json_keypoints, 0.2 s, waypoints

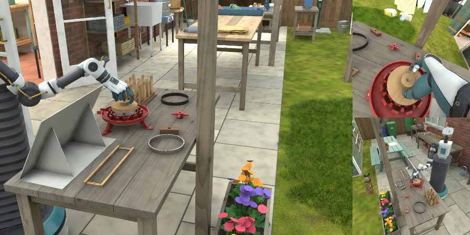R 618 -253 902, 22 24 -95, 76 -66 1, 60, tips 15 9 125, 24 84 126, 7 85 125, -10 40 66, -21 40 59. Base. Camera 194 -1836 1509, 37 84 -40, 91 -41 -1
{"arm": {"points": [591.8, -281.6, 1015.5, 587.9, -226.6, 901.6, 648.5, -279.2, 902.4], "thumb": [14.8, 9.1, 124.6], "index": [23.6, 84.1, 125.8], "middle": [6.7, 84.6, 125.1], "ring": [-9.8, 40.0, 65.8], "little": [-21.1, 39.7, 58.7]}, "base": [0.0, 0.0, 0.000]}

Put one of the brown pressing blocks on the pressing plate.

{"arm": {"points": [588.1, -286.5, 1055.1, 584.0, -231.5, 941.2, 644.9, -284.3, 942.0], "thumb": [14.9, 9.2, 124.6], "index": [23.6, 85.1, 125.7], "middle": [6.7, 84.9, 125.6], "ring": [-9.9, 39.9, 65.9], "little": [-21.3, 38.7, 59.5]}, "base": [0.1, 0.0, 0.000]}
